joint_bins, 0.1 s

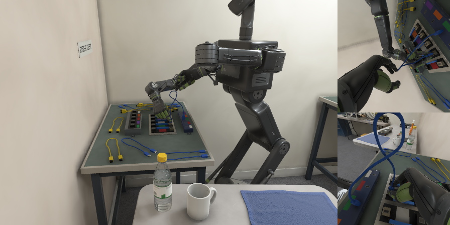R joints 33 38 -40 89 94 -78 -32, 394 -131 50, -44 21 -87, 38 93 3, 0, tips 15 36 124, 17 53 126, 6 45 63, -11 43 56, -22 42 51. L joints 97 -1 -104 131 -155 94 -145, 352 -96 243, 84 19 -51, -17 98 9, 28, tips 15 -25 124, 24 -68 125, 7 -68 125, -10 -40 66, -21 -39 60. Torso joints 454. Base. Camera 832 1007 553, -33 -87 -35, -93 36 -1

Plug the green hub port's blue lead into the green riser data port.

128 128 128 128 128 128 128 0 128 128 128 128 128 128 128 128 128 128 128 128 128 128 128 128 128 128 128 128 128 128 74 128 128 128 128 128 128 128 128 128 128 128 128 128 128 128 128 128 128 128
